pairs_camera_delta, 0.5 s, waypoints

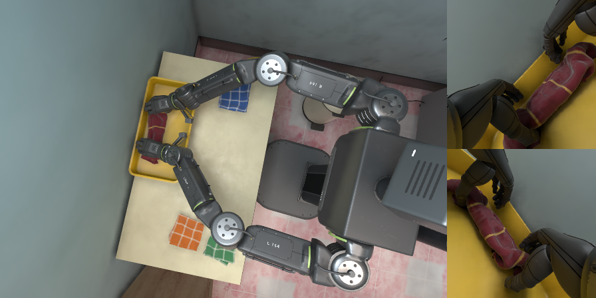R -255 -150 983, -30 1 95, -94 14 -29, 59, tips 13 3 104, 17 74 106, 4 77 105, -10 77 102, -23 74 92. L -283 -16 972, -29 1 96, 91 32 27, 62, tips 12 -1 104, 18 -75 105, 4 -75 105, -10 -75 102, -23 -76 91. Base. Camera 995, 0 -8 -100

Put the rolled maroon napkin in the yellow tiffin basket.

R: position x=+1 y=+0 z=-3 rotation rx=+0.0 ry=-0.4 rz=-0.3 grip=-1 thumb thumb_x=+0 thumb_y=+0 thumb_z=+0 index index_x=+0 index_y=+1 index_z=+0 middle middle_x=+0 middle_y=-1 middle_z=+0 ring ring_x=+0 ring_y=-1 ring_z=+0 little little_x=+0 little_y=+3 little_z=-1 | L: position x=+1 y=+0 z=-2 rotation rx=+0.3 ry=-0.7 rz=+0.2 grip=+4 thumb thumb_x=+1 thumb_y=+1 thumb_z=+0 index index_x=+0 index_y=+1 index_z=+0 middle middle_x=+0 middle_y=-4 middle_z=+0 ring ring_x=-1 ring_y=+0 ring_z=+0 little little_x=+0 little_y=+0 little_z=+0 | base forward=+0 left=-1 turn_left=+0.0
